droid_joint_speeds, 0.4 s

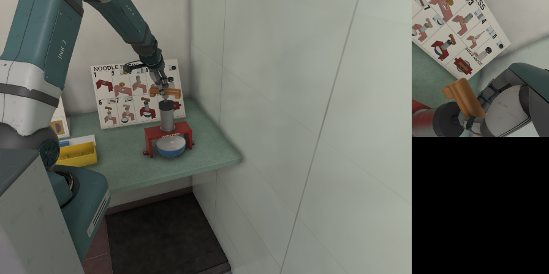R joints 11 32 100 8 -23, 671 -124 1097, 4 -25 -97, 99 12 1, 19, tips 17 29 124, 17 64 125, 3 62 124. Torso joints 761. Base. Camera -315 -331 1525, 84 3 -54, 5 -100 2

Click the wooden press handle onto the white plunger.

[0.00, 0.05, -0.01, -0.04, 0.00, 0.96, -0.005, -0.003, 0.000, -0.001, -0.003, -0.003, 0.000, 0.000, 0.000, -0.001, 0.000, 0.000, 0.000]
